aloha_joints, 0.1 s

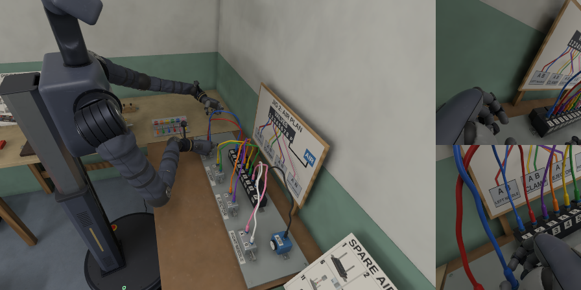R joints 16 8 -63 90 -49 -67 145, 533 37 76, 69 50 -53, 64 -76 11, 8, tips 19 30 106, 18 61 108, 6 45 62, -10 43 55, -23 42 50. L joints 49 35 -55 47 137 -61 -30, 621 178 146, -30 -83 -48, -92 38 -8, 11, tips 17 -29 106, 17 -65 108, 6 -44 74, -10 -40 66, -21 -39 59. Torso joints 787. Base. Camera 97 -815 843, 38 68 -63, 89 -46 4
[0.859, 0.605, -0.965, 0.819, 2.384, -1.059, -0.520, 0.11, 0.017, -0.029, 0.106, 0.017, -0.065, 0.108, 0.006, -0.044, 0.074, -0.010, -0.040, 0.066, -0.021, -0.039, 0.059, 0.287, 0.148, -1.092, 1.565, -0.851, -1.165, 2.535, 0.08, 0.019, 0.030, 0.106, 0.018, 0.061, 0.108, 0.006, 0.045, 0.062, -0.010, 0.043, 0.055, -0.023, 0.042, 0.050, 0.787, 0.000, 0.000, 0.000]

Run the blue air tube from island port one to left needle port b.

[0.859, 0.604, -0.965, 0.817, 2.384, -1.060, -0.521, 0.12, 0.018, -0.029, 0.107, 0.017, -0.066, 0.107, 0.006, -0.044, 0.073, -0.010, -0.040, 0.066, -0.021, -0.039, 0.060, 0.287, 0.147, -1.092, 1.564, -0.851, -1.164, 2.535, 0.08, 0.018, 0.031, 0.106, 0.018, 0.064, 0.107, 0.006, 0.043, 0.069, -0.010, 0.042, 0.059, -0.022, 0.040, 0.055, 0.787, 0.000, 0.000, 0.000]
